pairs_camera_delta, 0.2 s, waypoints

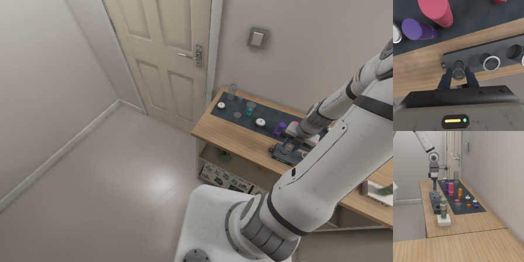R 419 71 711, 0 56 83, 79 51 -34, 33. Base. Camera 1569, 0 -56 -83

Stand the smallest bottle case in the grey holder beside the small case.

position x=+1 y=+6 z=+9 rotation rx=+0.2 ry=-0.4 rz=-0.7 grip=-6 | base forward=+1 left=+0 turn_left=+0.0
